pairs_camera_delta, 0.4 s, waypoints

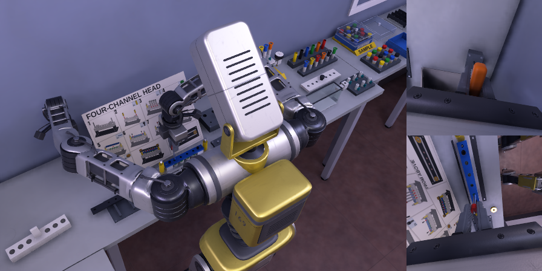R -102 37 1306, -3 65 76, 56 64 -53, 12. L -492 44 1385, -6 66 75, -56 -64 52, 15. Base. Camera 1216, 3 -65 -76

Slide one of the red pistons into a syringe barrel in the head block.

R: position x=+0 y=+6 z=+8 rotation rx=+0.3 ry=-0.8 rz=-0.3 grip=-12 | L: position x=+0 y=+17 z=+20 rotation rx=+0.0 ry=-0.1 rz=+0.5 grip=-15 | base forward=-1 left=+0 turn_left=+0.0
